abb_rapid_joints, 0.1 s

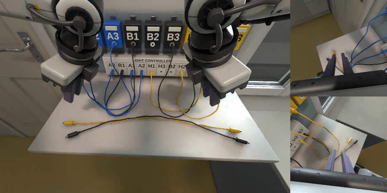R joints 127 25 -106 115 -75 99 -27, 403 -165 148, 23 -40 -89, -93 -35 -8, 22. L joints 128 32 -114 116 -76 102 -30, 399 239 136, 12 49 -87, 97 -23 0, 22. Torso joints 317. Base. Camera 150 5 406, 69 4 -73, 6 -100 0
T_ROB_R: MoveAbsJ [127.1,24.5,-106.3,114.7,-75.4,99.4,-27.2], vmax, fine, tool0;
T_ROB_R: g_MoveTo 21.8;
T_ROB_L: MoveAbsJ [128.2,32.0,-113.6,115.9,-76.0,102.2,-29.7], vmax, fine, tool0;
T_ROB_L: g_MoveTo 21.8;
Set_torso [316.8];
Set_base [0.0,0.0,0.0];

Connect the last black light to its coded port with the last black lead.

T_ROB_R: MoveAbsJ [127.4,28.7,-110.2,118.2,-74.2,99.4,-20.7], vmax, fine, tool0;
T_ROB_L: MoveAbsJ [127.0,31.3,-115.2,117.1,-72.8,101.9,-18.7], vmax, fine, tool0;
Set_torso [318.5];
Set_base [0.2,0.0,0.0];
